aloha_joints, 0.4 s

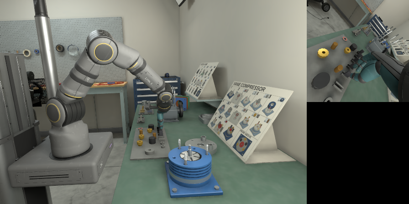R joints 25 34 50 111 17 36 -86, 409 220 70, 0 0 -100, -1 100 0, 14, tips 13 26 104, 20 53 105, 5 53 106. Torso joints 487. Base. Camera 363 -629 368, 2 98 -20, 100 -2 -4
[0.443, 0.598, 0.879, 1.935, 0.288, 0.620, -1.503, 0.17, 0.013, 0.026, 0.104, 0.020, 0.053, 0.105, 0.005, 0.053, 0.106, 0.487, 0.000, 0.000, 0.000]

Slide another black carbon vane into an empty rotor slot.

[0.442, 0.637, 0.872, 1.946, 0.275, 0.588, -1.537, 0.17, 0.013, 0.027, 0.105, 0.020, 0.053, 0.105, 0.005, 0.053, 0.106, 0.487, 0.000, 0.000, 0.000]
